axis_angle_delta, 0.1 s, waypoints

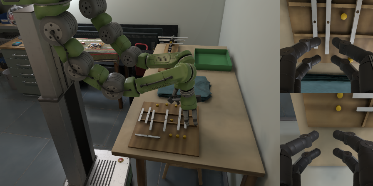R 619 -183 163, 19 0 -98, 3 100 0, 23, tips 18 -20 146, 18 19 146, -18 20 146, -18 -19 147. L 579 33 121, -1 0 -100, -100 6 1, 18, tips 19 17 147, 18 -17 147, -18 -17 147, -18 17 147. Base. Camera 527 -981 827, -15 83 -54, 99 15 -4

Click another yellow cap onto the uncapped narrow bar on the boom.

right position: 0.0 0.1 0.0; gripper: 2.4; thumb: 0.0 0.0 0.0; index: 0.0 0.2 0.1; middle: 0.0 0.0 0.0; ring: 0.0 0.0 0.0
left position: -0.6 0.5 -8.4; rotation: -0.53 -0.83 0.18 0.3; gripper: 1.7; index: 0.0 0.0 0.0; middle: 0.0 0.0 0.0; ring: 0.0 0.0 0.0
base: 0.0 -0.1 0.0
